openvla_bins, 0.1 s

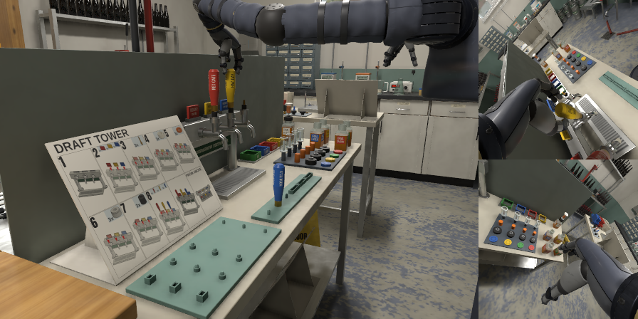R 632 -377 1422, 0 97 26, -65 -19 73, 96, tips 15 -12 123, 21 106 124, 4 106 125, -13 107 122, -28 104 102. L -28 -292 1180, 0 97 24, -58 20 -79, 44, tips 15 -17 124, 23 -76 125, 6 -77 125, -10 -40 64, -21 -39 59. Base. Camera 1233, 0 -97 -26

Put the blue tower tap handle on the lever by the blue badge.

128 128 128 128 128 128 255 128 128 128 128 128 128 128 128 128 128 128 128 128 128 128 131 123 123 128 128 128 117 128 128 128 128 128 128 128 128 128 128 128 128 128 128 128 128 128 128
